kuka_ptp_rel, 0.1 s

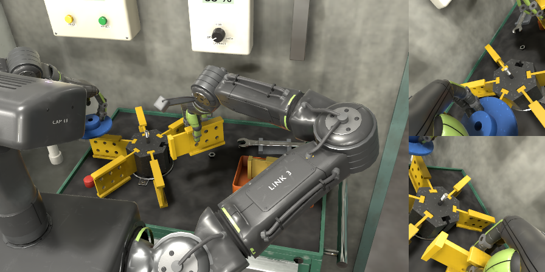R joints 123 49 -112 114 88 -53 38, 484 -137 1117, 1 0 -100, 86 50 1, 0, tips 14 37 124, 23 51 126, 5 53 125, -11 43 55, -22 42 51. L joints 105 50 -87 110 87 -68 30, 487 132 1138, 0 0 -100, -83 56 0, 39, tips 15 -20 124, 24 -74 125, 6 -74 125, -10 -43 56, -22 -42 51. Torso joints 458. Base. Camera -324 -349 1762, 77 18 -62, 18 -98 -6

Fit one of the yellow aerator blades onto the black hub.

R: PTP_REL {A1 0.42, A2 -2.09, A3 -0.33, A4 -0.59, A5 -1.61, A6 -1.49, A7 5.55}
R: GRIP(0.0)
L: PTP_REL {A1 0.11, A2 -0.03, A3 0.07, A4 -0.08, A5 0.14, A6 -0.11, A7 -0.06}
L: GRIP(24.0)
SET_torso({t1 -1.2})
